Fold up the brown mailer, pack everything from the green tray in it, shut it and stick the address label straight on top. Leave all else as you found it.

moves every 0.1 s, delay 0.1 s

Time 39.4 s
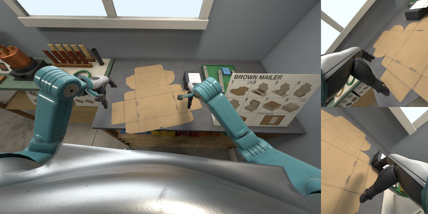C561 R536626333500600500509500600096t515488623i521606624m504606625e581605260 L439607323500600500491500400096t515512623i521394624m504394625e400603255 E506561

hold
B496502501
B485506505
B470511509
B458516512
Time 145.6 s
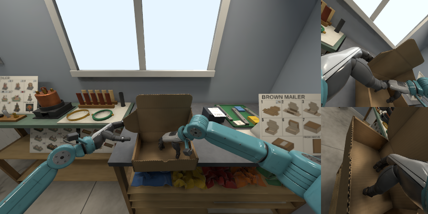C529 R509615342501600501418500557072t515504625i521593625m504589625e590573292 L467582340598509515515500401079t515499625i521405625m504404625e391605250 E500529

L537500498500486499500e563542494
L541501508500482500500i500504501m500505501e584542497
Ri500499500 L542502516500479500500i500506501m500501500e586530501
Rt500498500 L534503521499480500500m500499500e569515505
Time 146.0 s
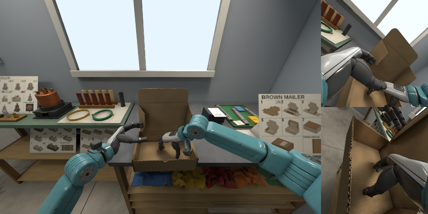C529 R508615342501600500418501557072t515504625i521593625m504589624e589573292 L482581343592508539540501408075t515499625i521408626m504409626e422620248 E500529

L525504522499484500500i500502500e547504509
L518504525500490500500e526498514
R503514498497500498500 L512504523500495500500i500499500e512495515
L506503514i500498500m500498500e504497510
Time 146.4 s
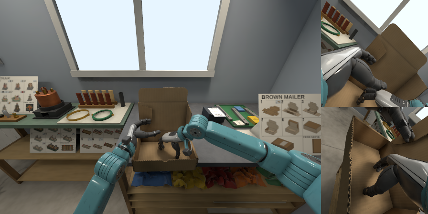C529 R508615342501600500418501557072t515504625i521593625m504589624e589573292 L489582352584508554554500416074t515499625i521410626m504410626e435621252 E500529

Lm500497500e501499504
L502502503499500500500
Lm500495500
hold
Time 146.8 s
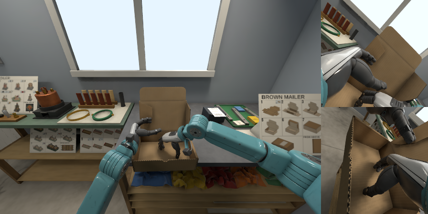C529 R508615342501600500418501557072t515504625i521593625m504589624e589573292 L489582353583508555555500417074t515499625i521409626m504410625e436621253 E500529

Lm499494500
hold
Lm499493500
hold
L499502500500502500500m500493500e489499501
L494501492500505500500m500493500e473498499
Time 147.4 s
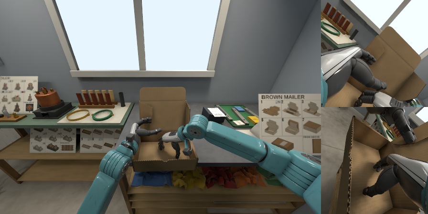C529 R508615342501600500418501557072t515505625i521593625m504589624e589573292 L489582353583508555555500416075t515499625i521409626m504409625e434621253 E500529

L488501483500508500500m500493500e461497496
L485501477499511500500
L485503474499515500500
L484505471500519500500m500499500
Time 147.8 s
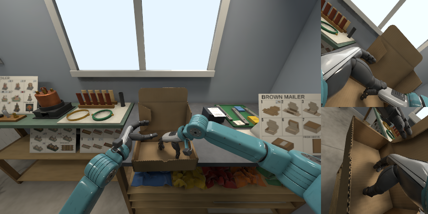C529 R508615342501600500418501557072t515504625i521593625m504589624e589573292 L484582343591508542542500409078t515499625i521409626m504403625e416618250 E500529

L484506470500522500500i500499499m500501500
L486506473500523500500m500502500
L488505480500519500500m500504500
L491503491499510500500m500504500
